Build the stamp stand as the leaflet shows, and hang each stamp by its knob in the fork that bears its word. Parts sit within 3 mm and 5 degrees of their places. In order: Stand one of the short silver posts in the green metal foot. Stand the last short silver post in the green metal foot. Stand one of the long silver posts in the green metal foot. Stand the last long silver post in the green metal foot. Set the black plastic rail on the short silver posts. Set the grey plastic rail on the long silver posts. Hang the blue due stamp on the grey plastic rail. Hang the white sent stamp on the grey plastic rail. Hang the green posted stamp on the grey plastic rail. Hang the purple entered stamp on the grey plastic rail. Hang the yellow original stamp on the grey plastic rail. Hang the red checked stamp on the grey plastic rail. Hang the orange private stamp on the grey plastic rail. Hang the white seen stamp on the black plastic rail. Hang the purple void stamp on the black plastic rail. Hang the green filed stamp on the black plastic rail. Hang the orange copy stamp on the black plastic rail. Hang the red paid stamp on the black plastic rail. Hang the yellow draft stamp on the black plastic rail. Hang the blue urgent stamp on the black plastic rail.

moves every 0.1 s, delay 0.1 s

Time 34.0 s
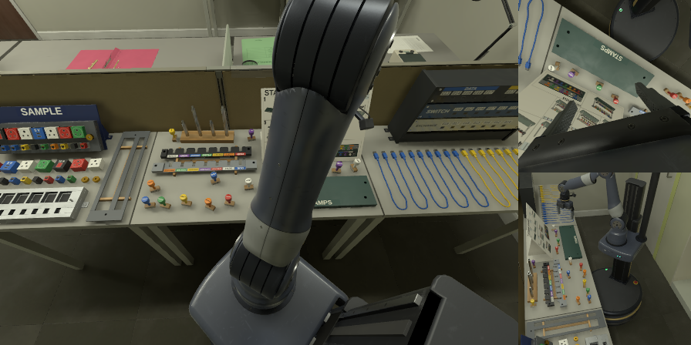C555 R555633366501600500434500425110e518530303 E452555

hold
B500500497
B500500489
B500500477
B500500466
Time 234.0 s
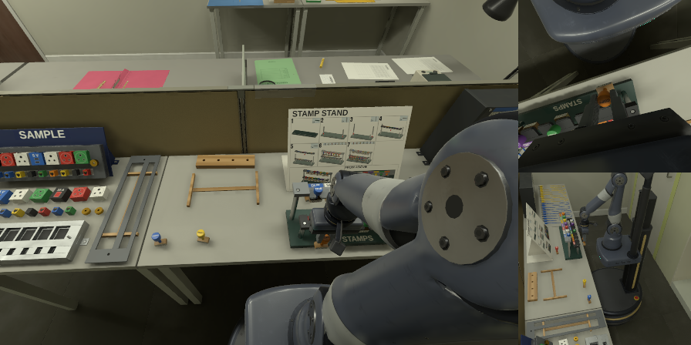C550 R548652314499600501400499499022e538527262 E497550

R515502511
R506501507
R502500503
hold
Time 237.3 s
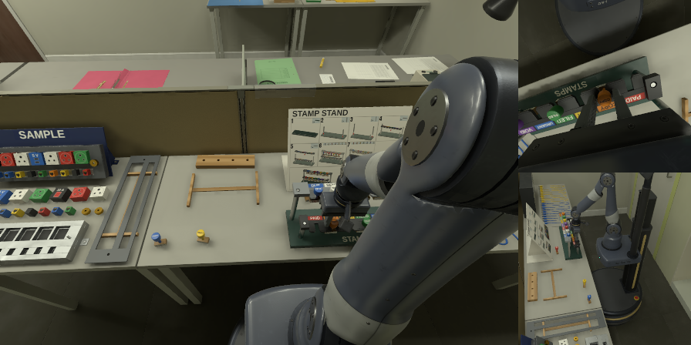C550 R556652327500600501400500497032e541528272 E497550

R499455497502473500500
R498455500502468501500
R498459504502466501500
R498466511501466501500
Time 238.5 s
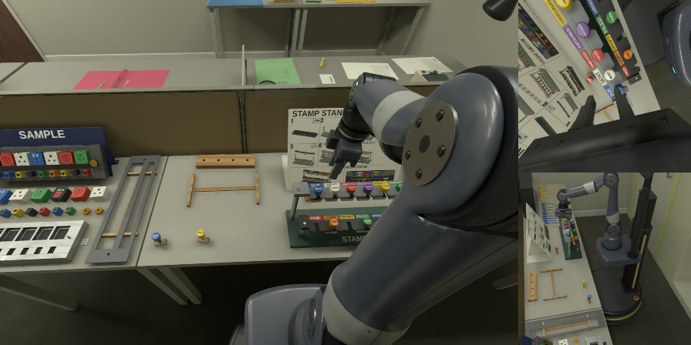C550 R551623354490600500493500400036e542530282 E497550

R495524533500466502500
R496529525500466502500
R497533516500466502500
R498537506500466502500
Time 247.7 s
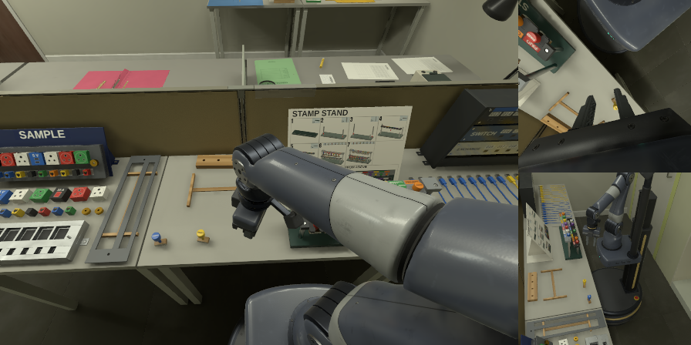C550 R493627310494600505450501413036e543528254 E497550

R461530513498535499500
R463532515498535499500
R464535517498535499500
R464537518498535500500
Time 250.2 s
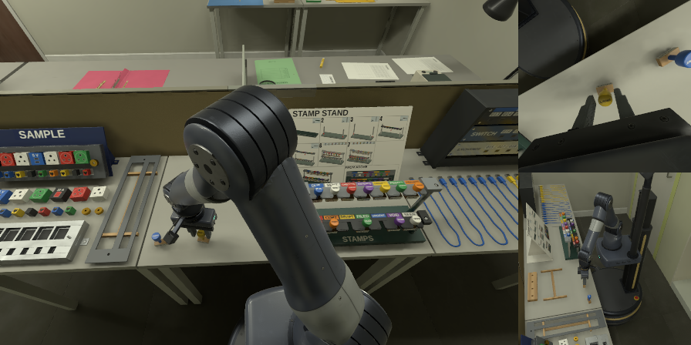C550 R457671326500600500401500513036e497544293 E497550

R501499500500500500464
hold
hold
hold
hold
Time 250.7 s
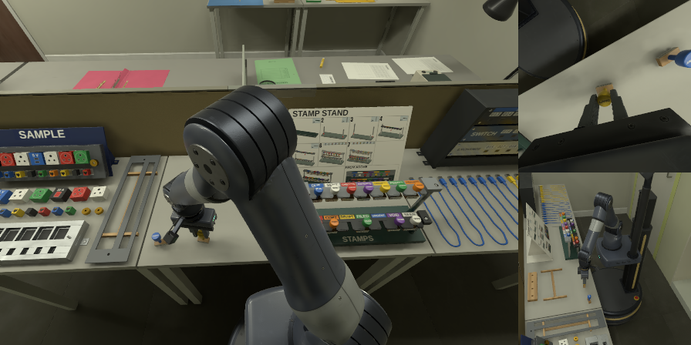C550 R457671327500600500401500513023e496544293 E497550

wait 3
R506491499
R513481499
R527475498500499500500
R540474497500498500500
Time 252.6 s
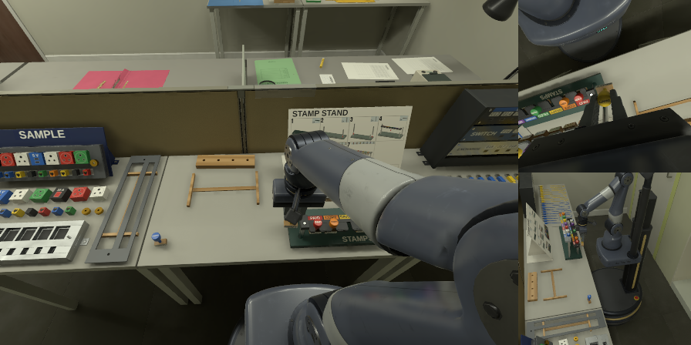C550 R526632320500600501400500498022e539528250 E497550

R558502496499496499500
R558514496499496499500
R551527497500497499500
R545536498500498499500
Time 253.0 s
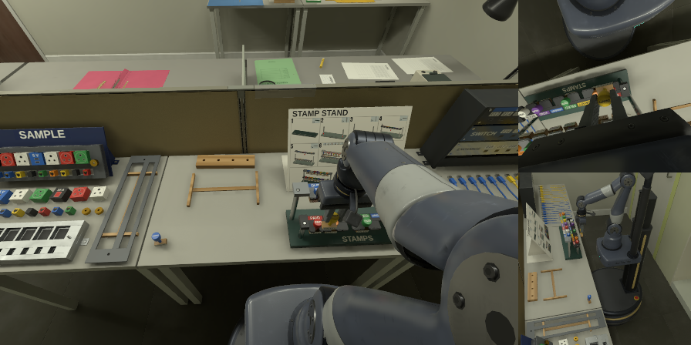C550 R551632318500600500400500492022e535528249 E497550

R536540499
R528538500
R517528502
R509516505
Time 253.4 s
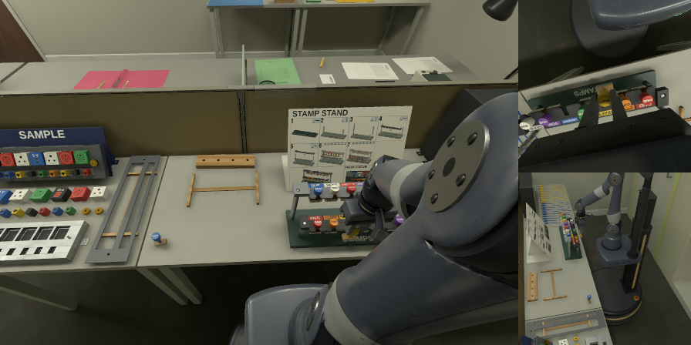C550 R568650317500600500400500490022e542528269 E497550

R503506504
R501502502
hold
hold
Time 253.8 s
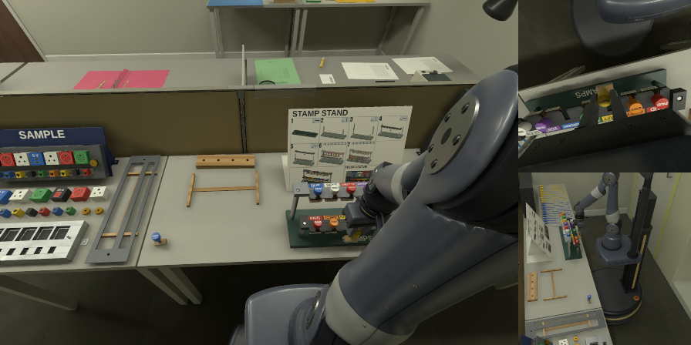C550 R569653318500600500400500490022e544528272 E497550

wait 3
R499501507
R498502515
R498502519
R498502519
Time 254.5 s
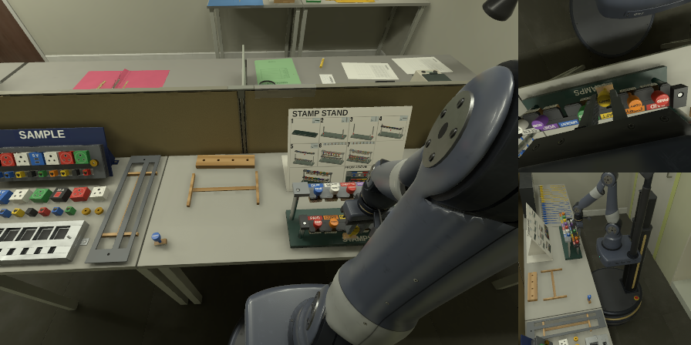C550 R569654322500600500400500490022e545529274 E497550

R499504513
R500505505
R501503501
hold
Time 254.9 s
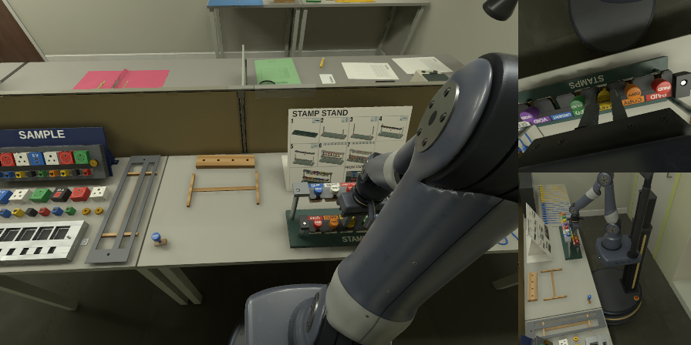C550 R568655327500600500400500490022e546530280 E497550

hold
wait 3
R499500499
hold
R500500500
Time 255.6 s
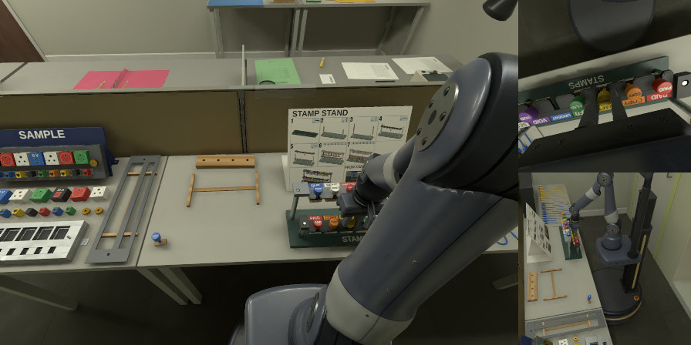C550 R568656327500600500400500490022e546530280 E497550

hold
hold
R500500500500500500510
R500500500500500500509
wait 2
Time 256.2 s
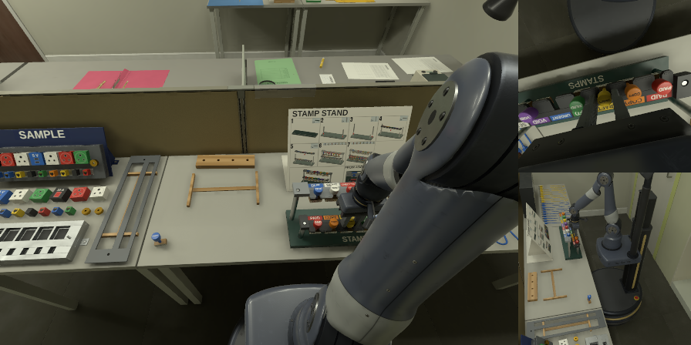C550 R568656327500600500400500490031e546530280 E497550

hold
hold
R499489499
R496477499500500500505
R484470500
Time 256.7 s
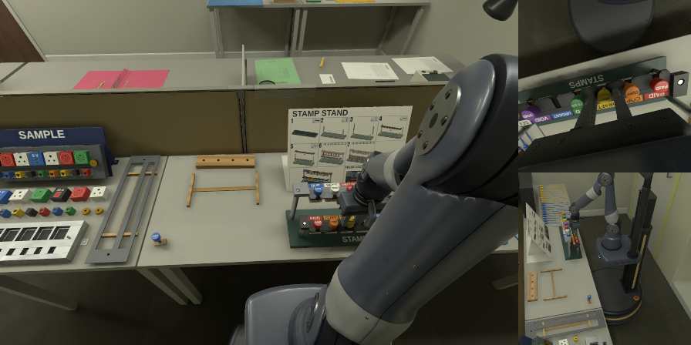C550 R567652327500600500400500490031e546530278 E497550

R469470500500499500500
R455476499
R448485498500499500500
R444492498500498501500
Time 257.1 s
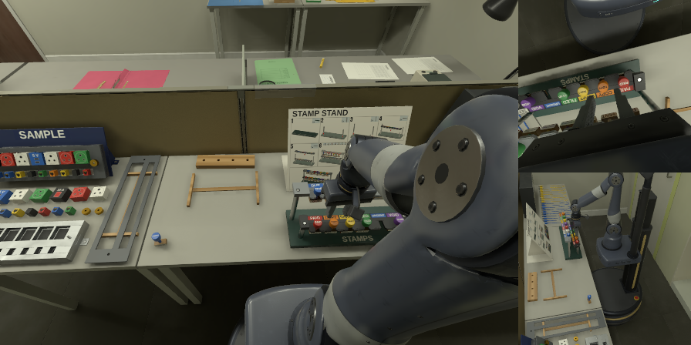C550 R552641327501600500401501489036e539527265 E497550

R442497498500498501500
R442501498
R441503498500498501500
R441504498
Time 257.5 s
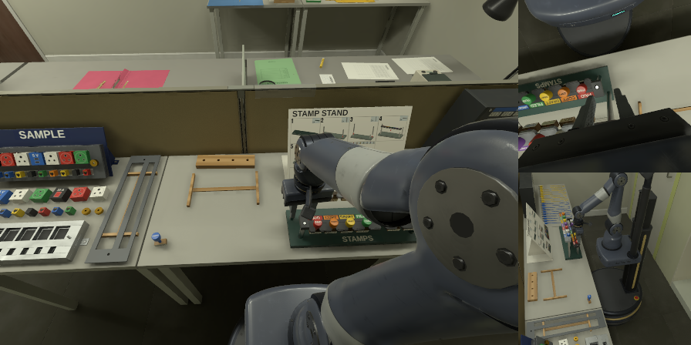C550 R527640327501600501401501487036e537527261 E497550

R442506498500498501500
R442508499
R442508499500499501500
R442508498500498501500
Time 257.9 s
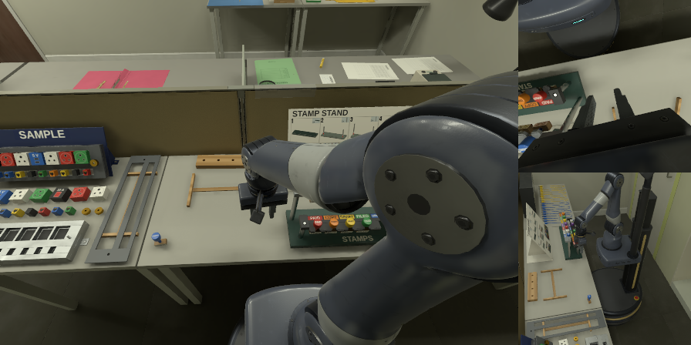C550 R497643326501600501401501484036e530528271 E497550

R442509498
R443511499500499501500
R442512498500498501500
R443512498
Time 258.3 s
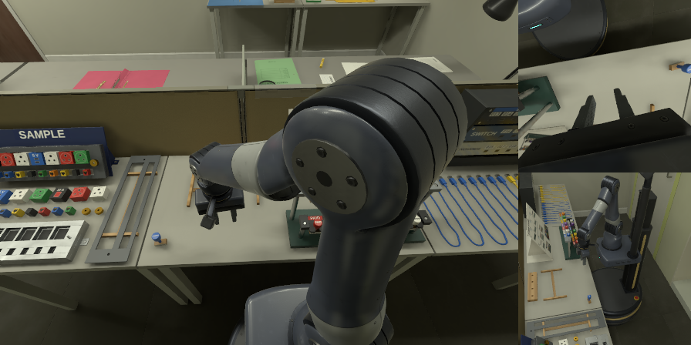C550 R475646326501600501402501482036e520531278 E497550

R443513498500499501500
R444514499
R445515499500499501500
R445517498500498501500
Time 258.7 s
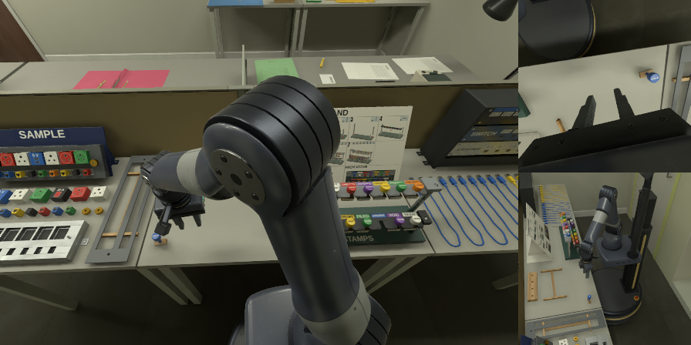C550 R450652325501600501402501480036e504538285 E497550

R446518498
R454517499500499501500
R464515499
R477514499
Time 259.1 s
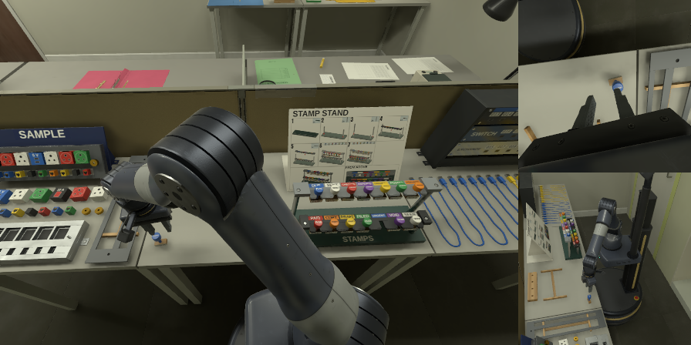C550 R428659324501600501402501478036e488548289 E497550

R489513499
R497508500
hold
hold
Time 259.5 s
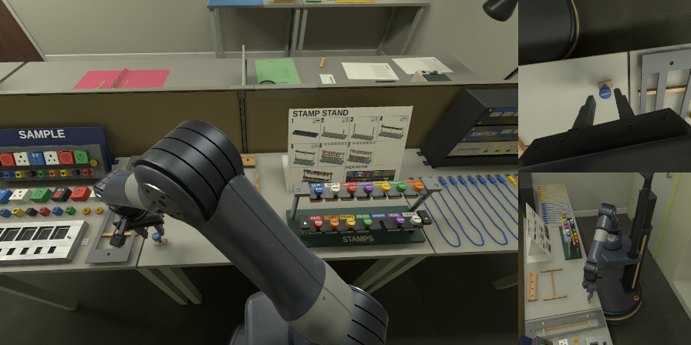C550 R423664324500600501402500478036e482553290 E497550

hold
hold
hold
R501499501
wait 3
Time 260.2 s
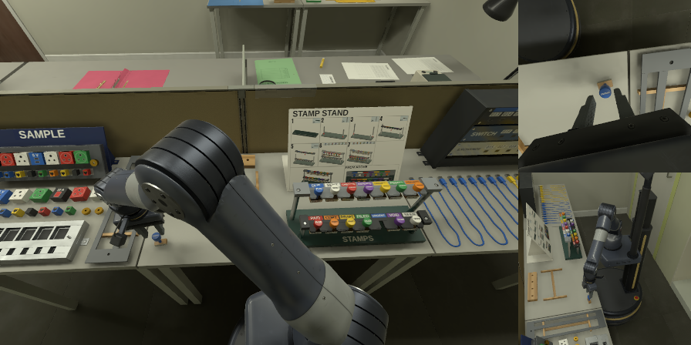C550 R423664325500600501402500478036e482553290 E497550

R501507500
R501515501
R500516501
R500512500
R501506499
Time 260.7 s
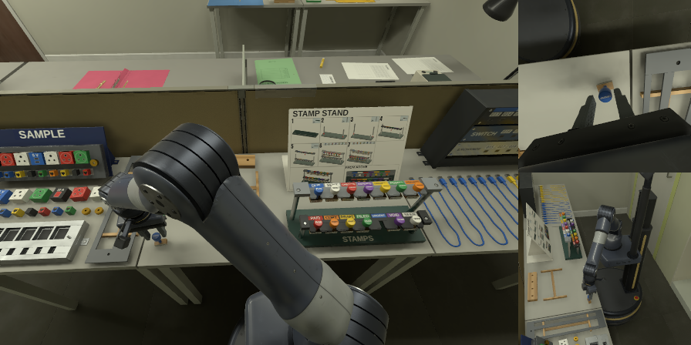C550 R423669325500600501402500478036e480556292 E497550

hold
R501499500
R501500500500500500464
hold
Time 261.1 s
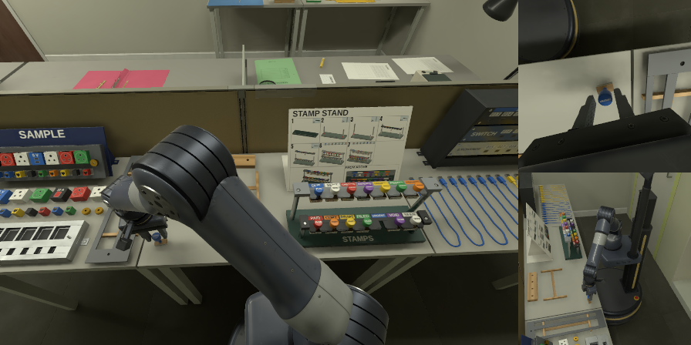C550 R423671325500600501402500478035e479556292 E497550

hold
hold
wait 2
R505491500
R512483499
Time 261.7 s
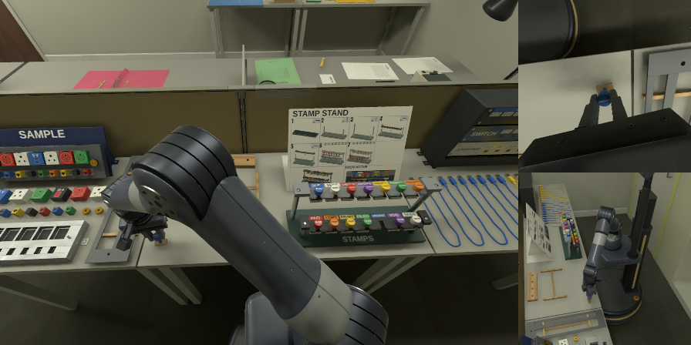C550 R423671325500600501402500478022e479557292 E497550

R526480498
R540479498
R550478498500501500500
R555477498
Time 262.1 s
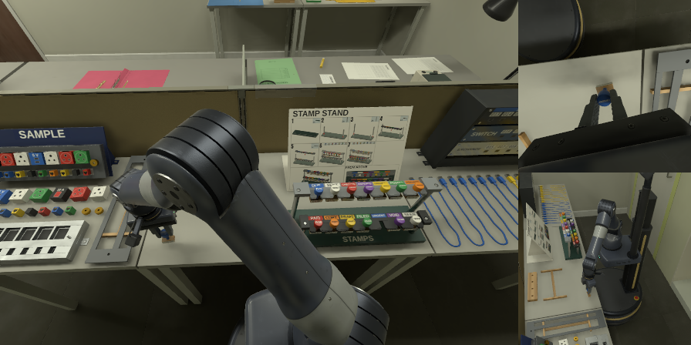C550 R434663324500600501402500478022e489548289 E497550

R557477498500501499500
R557478498
R558478498499501499500
R558479498499502500500
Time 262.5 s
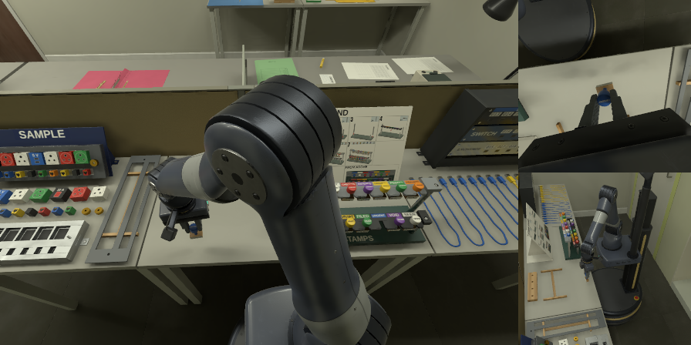C550 R458653323500600501402500480022e507536284 E497550

R558480498
R558480498500501499500
R559481498
R558482499500502499500
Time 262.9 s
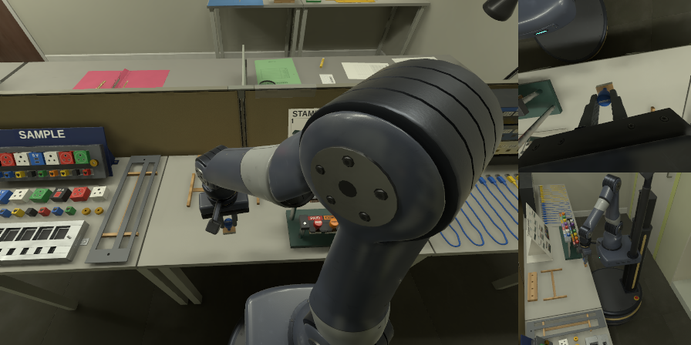C550 R487643322499600501402499482022e529528270 E497550

R558482499
R560481499500502499500
R559482499
R559483499500501499500
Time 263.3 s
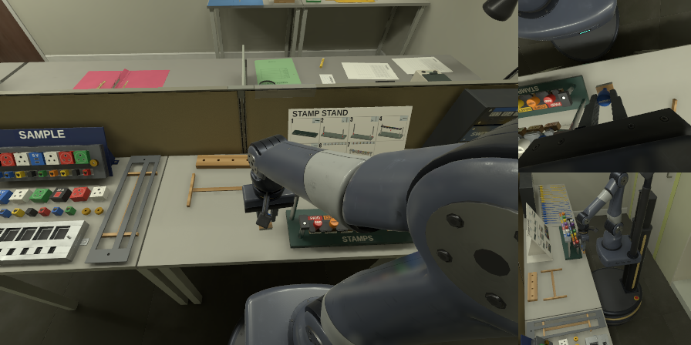C550 R509636321499600500401499484022e538527259 E497550

R560485499500502499500
R561487499
R562490499500502498500
R562493499
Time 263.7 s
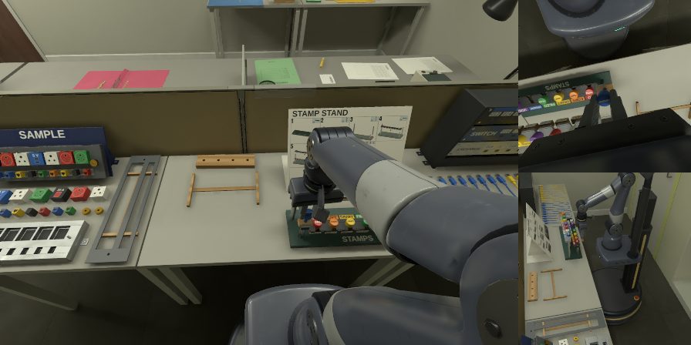C550 R535630320499600501401499487022e538528247 E497550

R562498500500501499500
R563503500500502499500
R561511499
R559519499499501499500
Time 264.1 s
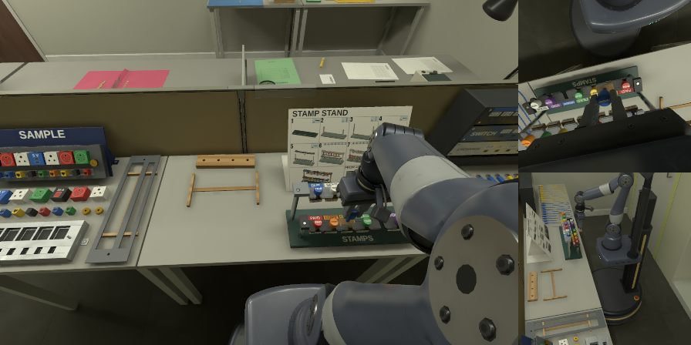C550 R566629319500600501401500490022e535527255 E497550

R553529500
R547537500500501499500
R536539499
R526538500
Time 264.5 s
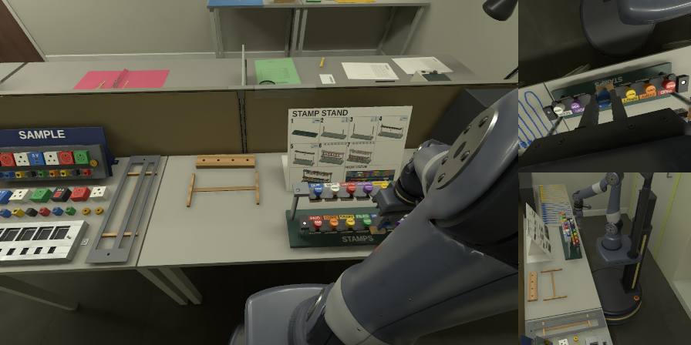C550 R585641318500600500400500491022e544528268 E497550

R515527503
R507515506
R503506505
hold
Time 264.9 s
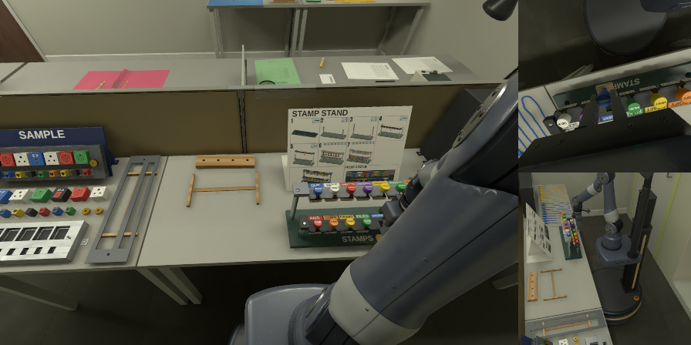C550 R592653319501600500400501491022e554531278 E497550

hold
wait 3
R499500499
hold
hold
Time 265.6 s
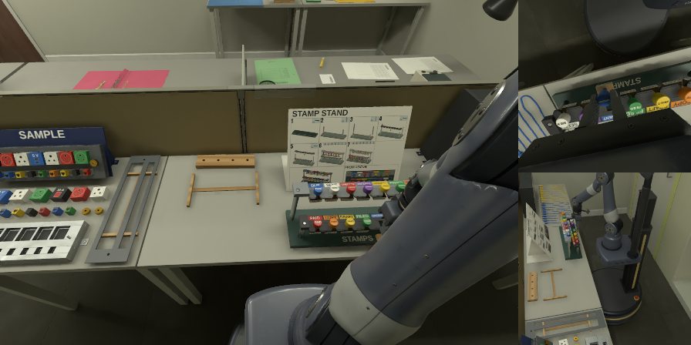C550 R593653319501600500400501491022e554531278 E497550

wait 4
R499500507500501500500
R499501515
R499502519
R499502519
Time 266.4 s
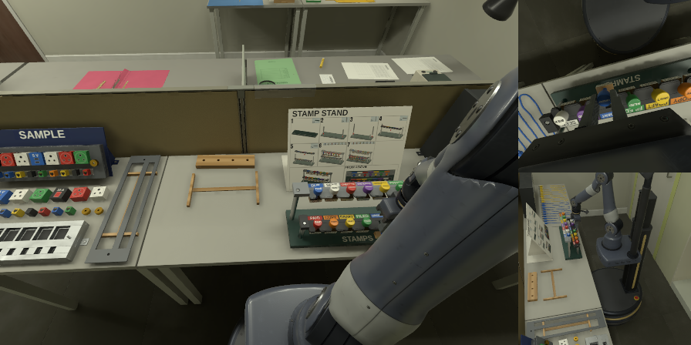C550 R592654323501600500400501492022e555531280 E497550

R499503513
R499505505
R500504501
hold
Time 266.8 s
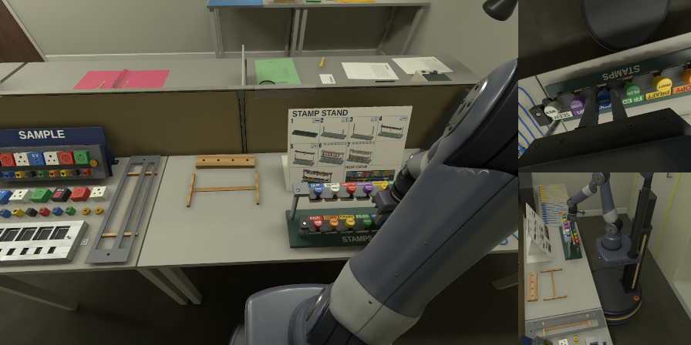C550 R592655328501600500400501492022e557533284 E497550

hold
R500500500500500500510
R500500500500500500509
hold
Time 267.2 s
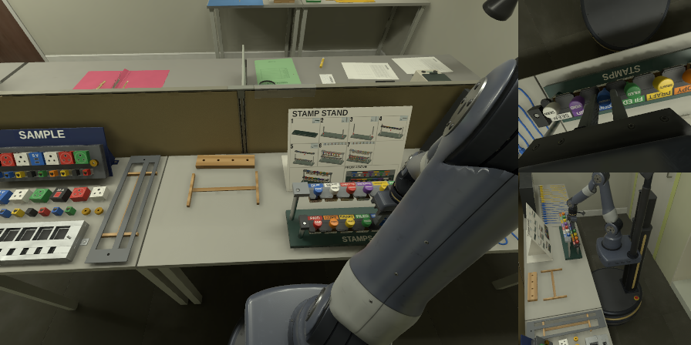C550 R592656328501600500400501492027e557533285 E497550

hold
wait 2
R500488500
R500474501501500500509
R498460503504501500500
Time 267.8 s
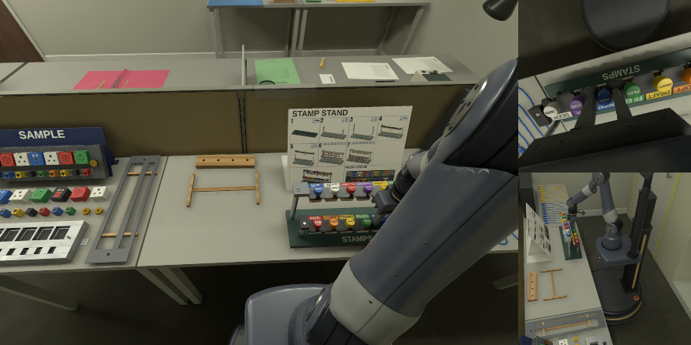C550 R592654328501600500400501492031e556533283 E497550

R498450506507501501500
R497447509510500501500
R497450511512499501500
R497464509511499501500
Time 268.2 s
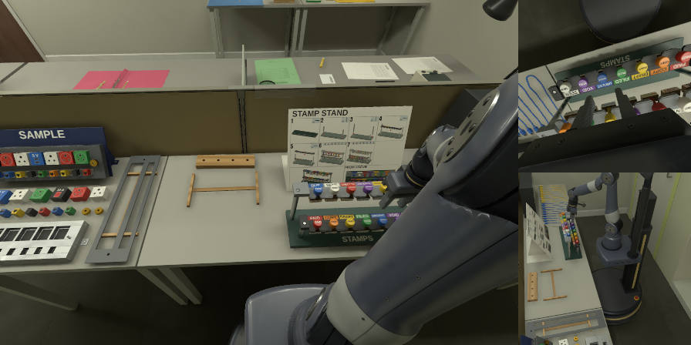C550 R591630332500599513400501492040e544528267 E497550

R498477507510500501500
R499489504
R500497501502500500500
hold
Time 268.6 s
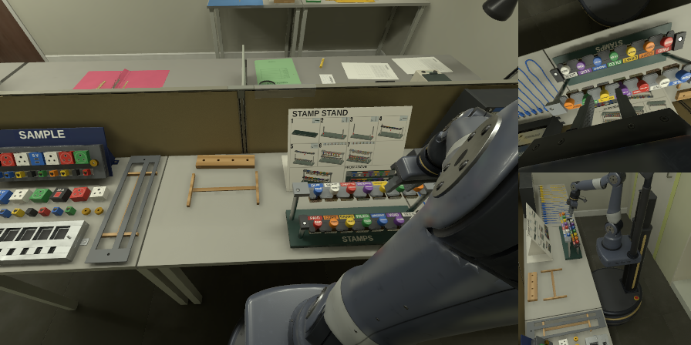C550 R590622334499597524400501492040e541527263 E497550

hold
hold
hold
hold
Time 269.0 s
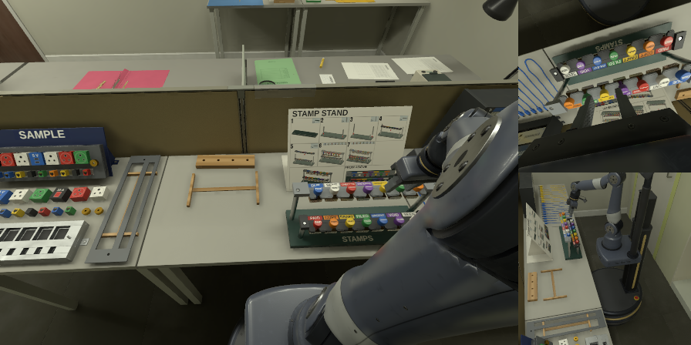C550 R590622334499597524400501492040e541527263 E497550

hold
hold
hold
hold
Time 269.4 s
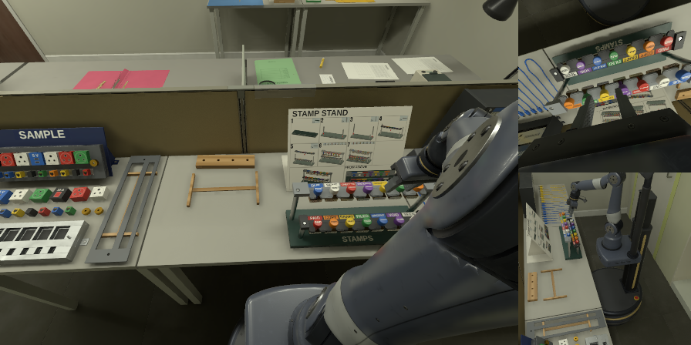C550 R590622334499597524400501492040e541527263 E497550

done
